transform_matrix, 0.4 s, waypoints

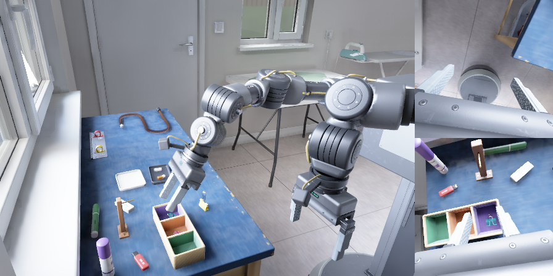R 811 -198 77, 54 -2 -84, -4 -100 0, 48. L 580 75 107, 0 0 -100, 0 -100 0, 110. Camera 990 387 545, -40 -81 -43, -90 44 1
right matrix: 0.840 -0.035 0.542 0.811 -0.030 -0.999 -0.018 -0.198 0.542 -0.001 -0.840 0.077; gripper: 0.048
left matrix: 1.000 0.000 -0.001 0.580 0.000 -1.000 0.000 0.075 -0.001 0.000 -1.000 0.107; gripper: 0.110

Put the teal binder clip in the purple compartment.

right matrix: 0.904 -0.034 0.426 0.742 -0.029 -0.999 -0.018 -0.205 0.426 0.004 -0.905 0.136; gripper: 0.050
left matrix: 1.000 -0.001 0.000 0.579 -0.001 -1.000 0.000 0.076 0.000 0.000 -1.000 0.107
